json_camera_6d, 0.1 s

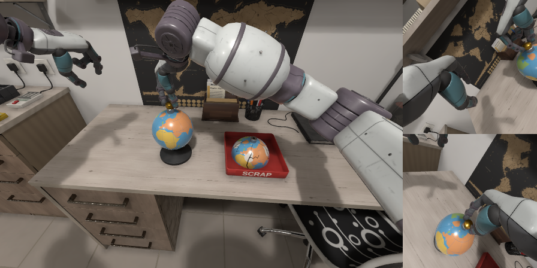R -111 -113 573, 1 78 62, -38 -57 73, 0, tips 6 43 153, 38 72 155, 9 55 88. L -360 -188 529, -9 43 90, -48 77 -42, 27, tips 21 -25 153, 22 -91 155, 8 -54 93. Base. Camera 528, 0 -78 -63
{"right": {"position": [-0.111, -0.113, 0.573], "rotation": [-0.927, 0.238, -0.290, -0.375, -0.573, 0.729], "gripper": 0.000, "thumb": [0.006, 0.043, 0.153], "index": [0.038, 0.072, 0.155], "middle": [0.009, 0.055, 0.088]}, "left": {"position": [-0.360, -0.188, 0.529], "rotation": [0.874, 0.467, -0.135, -0.477, 0.771, -0.422], "gripper": 0.027, "thumb": [0.021, -0.025, 0.153], "index": [0.022, -0.091, 0.155], "middle": [0.008, -0.054, 0.093]}, "base": [0.000, 0.000, 0.000]}

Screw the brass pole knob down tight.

{"right": {"position": [-0.111, -0.112, 0.573], "rotation": [-0.927, 0.238, -0.289, -0.375, -0.572, 0.729], "gripper": 0.000, "thumb": [0.017, 0.048, 0.152], "index": [0.032, 0.066, 0.152], "middle": [0.009, 0.055, 0.087]}, "left": {"position": [-0.360, -0.188, 0.530], "rotation": [0.874, 0.467, -0.135, -0.477, 0.771, -0.422], "gripper": 0.027, "thumb": [0.022, -0.025, 0.153], "index": [0.022, -0.090, 0.155], "middle": [0.008, -0.054, 0.093]}, "base": [0.000, 0.000, 0.000]}
